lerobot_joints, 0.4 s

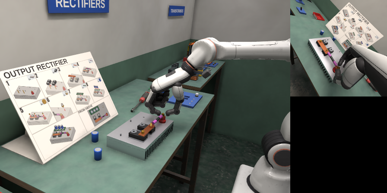R joints -13 -21 117 -4 56 -34, 485 155 73, 1 -1 -100, 88 47 0, 5, tips 24 48 155, 25 86 156, 9 62 105, -14 57 94, -30 55 85. Torso joints 256. Base. Camera 155 950 476, 43 -83 -36, -87 -48 6
{"j1.pos": -13.4, "j2.pos": -20.7, "j3.pos": 117.2, "j4.pos": -3.6, "j5.pos": 55.7, "j6.pos": -34.2, "grip.pos": 3, "thumb_x.pos": 24.2, "thumb_y.pos": 47.8, "thumb_z.pos": 154.6, "index_x.pos": 25.2, "index_y.pos": 85.8, "index_z.pos": 156.5, "middle_x.pos": 9.0, "middle_y.pos": 61.8, "middle_z.pos": 105.3, "ring_x.pos": -13.8, "ring_y.pos": 57.0, "ring_z.pos": 93.6, "little_x.pos": -30.2, "little_y.pos": 55.5, "little_z.pos": 84.8, "t1.pos": 256.3, "forward.pos": 0.0, "left.pos": 0.0, "turn_left.pos": 0.0}

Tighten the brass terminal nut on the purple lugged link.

{"j1.pos": -8.4, "j2.pos": -17.7, "j3.pos": 114.8, "j4.pos": 7.6, "j5.pos": 62.2, "j6.pos": -60.1, "grip.pos": 3, "thumb_x.pos": 24.3, "thumb_y.pos": 47.9, "thumb_z.pos": 154.6, "index_x.pos": 25.2, "index_y.pos": 85.1, "index_z.pos": 156.2, "middle_x.pos": 9.0, "middle_y.pos": 61.4, "middle_z.pos": 105.4, "ring_x.pos": -13.8, "ring_y.pos": 57.0, "ring_z.pos": 93.6, "little_x.pos": -29.5, "little_y.pos": 55.4, "little_z.pos": 84.2, "t1.pos": 256.3, "forward.pos": 0.1, "left.pos": 0.0, "turn_left.pos": 0.0}
